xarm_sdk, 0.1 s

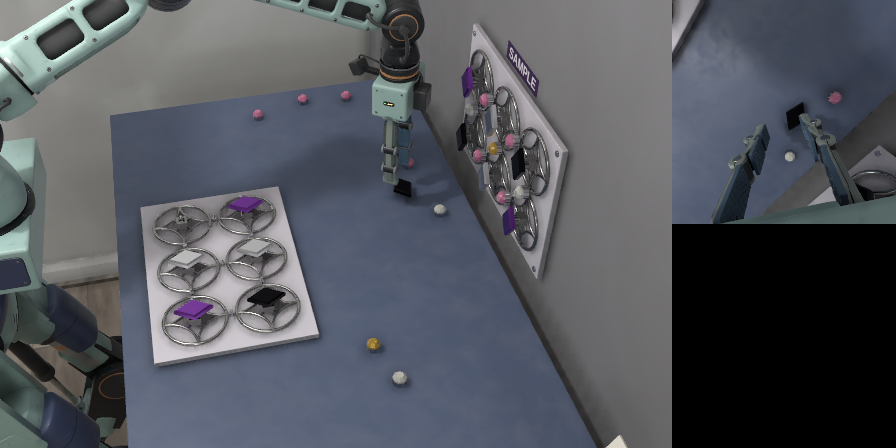R 686 97 81, 1 -1 -100, 57 82 0, 48. Base. Camera 339 -1037 1010, 15 73 -67, 98 -22 -1
arm.set_servo_cartesian([686.3, 96.8, 80.8, -179.8, 0.8, 145.2])
arm.set_gripper_position(296)
base.move(0.0, 0.0, 0.0)

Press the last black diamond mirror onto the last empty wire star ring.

arm.set_servo_cartesian([702.2, 108.7, 59.0, -180.1, 0.1, 139.0])
base.move(-0.2, -0.2, 0.0)
